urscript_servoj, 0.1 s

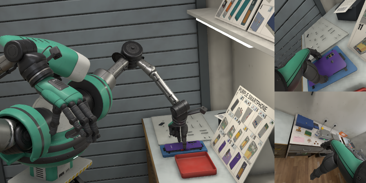R joints 20 118 21 94 -65 83 -167, 415 -413 1301, 0 0 -100, 100 0 0, 96, tips 15 -12 123, 21 106 124, 4 106 125, -13 107 122, -28 104 102. L joints -8 118 -17 119 81 -81 154, 309 507 888, 1 0 -100, 51 -86 1, 68, tips 15 -5 125, 23 -88 125, 6 -88 125, -10 -41 65, -22 -39 58. Torso joints 255. Base. Camera 997 -1182 1650, -45 85 -27, 89 44 -9
servoj([0.3494, 2.0542, 0.3582, 1.6382, -1.1337, 1.4565, -2.9155]) # right
rq_move(0) # right
set_thumb([0.015, -0.012, 0.123]) # right
set_index([0.021, 0.106, 0.124]) # right
set_middle([0.004, 0.106, 0.125]) # right
set_ring([-0.013, 0.107, 0.122]) # right
set_little([-0.028, 0.104, 0.102]) # right
servoj([-0.1376, 2.0511, -0.2990, 2.0689, 1.4114, -1.4184, 2.6804]) # left
rq_move(74) # left
set_thumb([0.015, -0.005, 0.125]) # left
set_index([0.023, -0.088, 0.125]) # left
set_middle([0.006, -0.088, 0.125]) # left
set_ring([-0.010, -0.041, 0.065]) # left
set_little([-0.022, -0.039, 0.058]) # left
set_torso([0.255])
set_base([0.000, 0.000, 0.0000])

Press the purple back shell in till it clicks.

servoj([-0.1104, 2.0675, -0.3134, 2.0826, 1.4170, -1.4199, 2.6630]) # left
rq_move(81) # left
set_thumb([0.015, -0.008, 0.125]) # left
set_index([0.023, -0.086, 0.125]) # left
set_middle([0.006, -0.085, 0.125]) # left
set_ring([-0.010, -0.040, 0.066]) # left
set_little([-0.021, -0.039, 0.059]) # left
set_base([0.000, 0.000, -0.0002])
